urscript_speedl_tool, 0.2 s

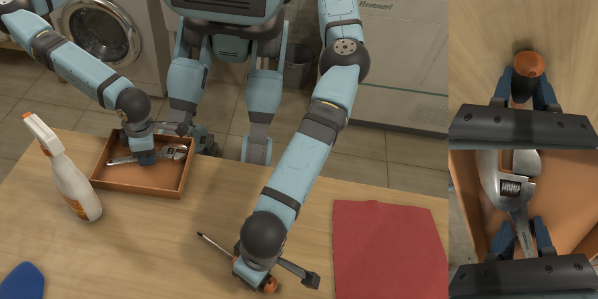R -197 729 582, 0 100 0, 19 0 -98, 32. L 65 733 277, 0 100 0, -62 0 -79, 33. Camera 748, 0 77 64, 100 0 0

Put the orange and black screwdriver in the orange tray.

speedl(in_tool([0.000, 0.000, -0.035, 0.00, 0.00, 0.00]), a=5) # right
rq_move(168) # right
speedl(in_tool([0.000, 0.000, -0.040, 0.00, 0.00, 0.00]), a=5) # left
rq_move(254) # left
